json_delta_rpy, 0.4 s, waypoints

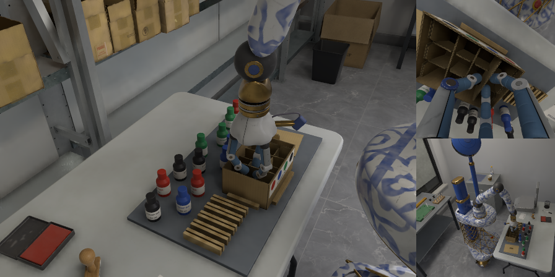R 429 90 641, 0 -4 -100, -21 98 -4, 16, tips 0 -17 147, 14 9 146, -12 8 146. Base. Camera 90 579 1147, 56 -59 -59, -73 -68 -3

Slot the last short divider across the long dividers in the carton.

{"arm": {"position": {"x": -0.6, "y": -0.6, "z": 13.9}, "rotation": {"roll": 1.8, "pitch": -0.2, "yaw": 0.0}, "grip": 0.05, "thumb": {"thumb_x": 0.0, "thumb_y": 5.3, "thumb_z": 0.0}, "index": {"index_x": -2.8, "index_y": -2.4, "index_z": 0.0}, "middle": {"middle_x": 2.2, "middle_y": -2.0, "middle_z": 0.5}}, "base": {"forward": -0.1, "left": 0.0, "turn_left": 0.0}}
